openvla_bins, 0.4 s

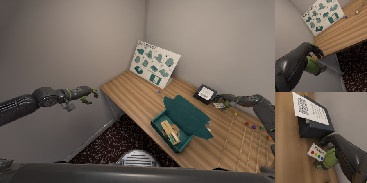R 630 98 703, 9 62 78, -9 -77 63, 63, tips 14 7 124, 24 85 125, 6 86 125, -10 40 66, -22 39 59. L -277 49 569, 10 51 85, -52 76 -39, 31, tips 15 -24 125, 24 -70 125, 6 -70 125, -10 -40 66, -21 -39 60. Base. Head 2 50. Camera 1416, 0 -64 -77

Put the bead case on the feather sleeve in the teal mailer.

128 126 126 128 128 128 157 128 131 128 128 126 128 128 126 128 128 128 128 128 128 128 129 128 128 128 128 128 84 128 128 128 128 128 128 128 128 128 128 128 128 128 128 128 128 128 128 128 128
